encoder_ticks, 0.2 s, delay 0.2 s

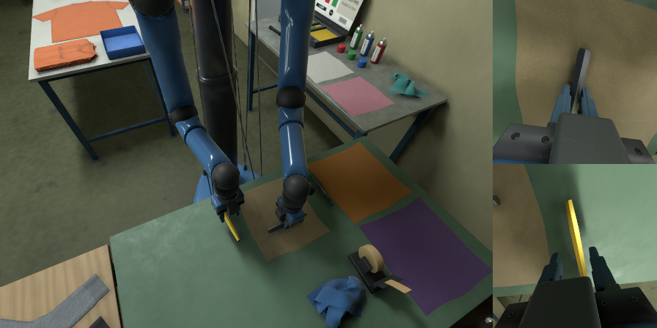R joints -6 1 100 0 -100 2, 438 -178 214, 0 0 -100, 7 -100 0, 45. L joints -26 25 59 0 -84 -64, 532 -1 176, 0 0 -100, -100 -1 0, 17. Torso joints 800. Base. Camera 834 -309 1007, -56 27 -78, 42 91 2
1982,2055,3181,2051,908,2069,45,1755,2337,2716,2046,1090,1325,17,800,0,0,2048

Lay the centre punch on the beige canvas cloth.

1982,2054,3181,2051,908,2069,45,1756,2336,2710,2046,1098,1325,29,800,0,0,2048
